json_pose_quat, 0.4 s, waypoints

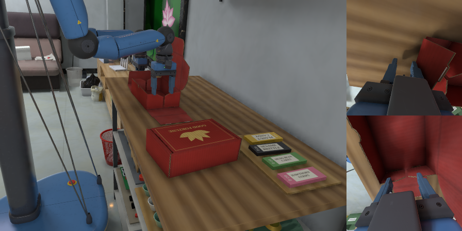R 481 -112 82, 1 -1 -100, 100 5 1, 67. L 466 228 32, 0 -2 -100, 6 -100 2, 38. Base. Camera 128 -1120 431, 35 85 -39, 94 -35 7
{"right": {"position": [0.481, -0.112, 0.082], "rotation": [0.006, 0.688, 0.726, 0.001], "gripper": 0.067}, "left": {"position": [0.466, 0.228, 0.032], "rotation": [0.012, 0.999, 0.030, 0.001], "gripper": 0.038}, "base": [0.000, 0.000, 0.000]}

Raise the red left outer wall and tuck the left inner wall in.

{"right": {"position": [0.483, -0.112, 0.069], "rotation": [0.011, 0.690, 0.724, 0.010]}, "left": {"position": [0.470, 0.205, 0.059], "rotation": [0.115, 0.993, 0.027, 0.002], "gripper": 0.040}}
